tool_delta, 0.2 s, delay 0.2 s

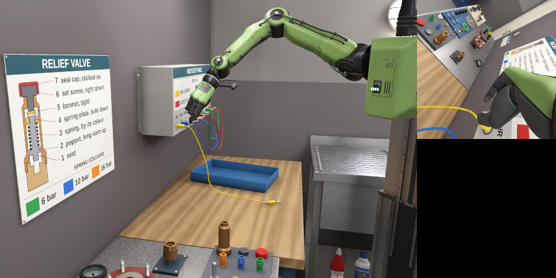R -54 224 1343, -42 89 18, -30 5 -95, 14, tips 15 27 124, 15 67 125, 6 44 74, -10 40 66. Base. Camera 599, 0 22 98, 100 -1 0

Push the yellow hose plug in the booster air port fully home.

R477495504504493500500t500500500i500500500m500500500r500500499
